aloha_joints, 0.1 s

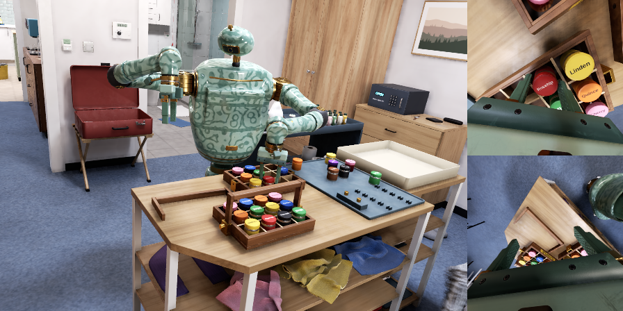R joints 112 65 -79 110 140 -126 18, 471 -331 273, 20 1 -98, -93 31 -19, 110. L joints 87 17 -84 81 114 -109 73, 532 58 60, 0 -1 -100, -44 -90 1, 52. Torso joints 297. Base. Camera 1723 -439 617, -90 26 -35, 24 97 10
[1.516, 0.294, -1.475, 1.409, 1.982, -1.902, 1.266, 0.48, 1.957, 1.139, -1.384, 1.922, 2.438, -2.195, 0.311, 1.00, 0.297, 0.000, 0.000, 0.000]

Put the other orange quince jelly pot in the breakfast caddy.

[1.559, 0.305, -1.477, 1.428, 2.046, -1.936, 1.300, 0.48, 1.957, 1.139, -1.384, 1.923, 2.439, -2.196, 0.311, 1.00, 0.297, 0.000, 0.000, 0.000]
